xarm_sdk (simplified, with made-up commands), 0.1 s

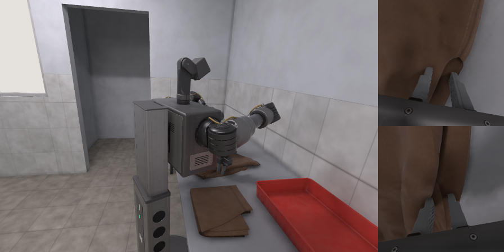R 358 29 19, -1 9 -100, 17 -98 -9, 24. L 502 228 28, 2 -13 -99, -17 98 -14, 30. Base. Camera -361 -717 638, 50 81 -30, 85 -52 4
right.set_servo_cartesian([358.1, 29.2, 19.5, -174.7, -0.1, 9.9])
right.set_gripper_position(186)
left.set_servo_cartesian([501.6, 228.4, 27.7, -172.2, -0.2, -170.1])
left.set_gripper_position(233)
base.move(0.0, 0.0, 0.0)

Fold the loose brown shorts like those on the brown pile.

right.set_servo_cartesian([357.4, 29.7, 16.1, -174.8, 0.0, 9.9])
left.set_servo_cartesian([501.8, 228.3, 19.9, -172.2, -0.1, -170.0])
base.move(-0.1, 0.0, 0.0)
